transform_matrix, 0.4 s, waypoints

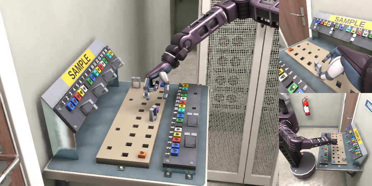R 556 -112 89, -13 52 -84, 97 23 -1, 27, tips 13 12 104, 13 67 105, 5 37 63, -8 33 55, -18 33 49. Base. Camera 380 789 597, 22 -85 -47, -97 -23 -5
matrix: -0.193 0.973 -0.129 0.556 0.822 0.232 0.520 -0.112 0.536 -0.006 -0.844 0.089; gripper: 0.027; thumb: 0.013 0.012 0.104; index: 0.013 0.067 0.105; middle: 0.005 0.037 0.063; ring: -0.008 0.033 0.055; little: -0.018 0.033 0.049
base: 0.000 0.000 0.000

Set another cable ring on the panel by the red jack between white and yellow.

matrix: -0.562 0.800 -0.209 0.557 0.751 0.599 0.277 -0.103 0.347 -0.002 -0.938 0.091; little: -0.018 0.034 0.049
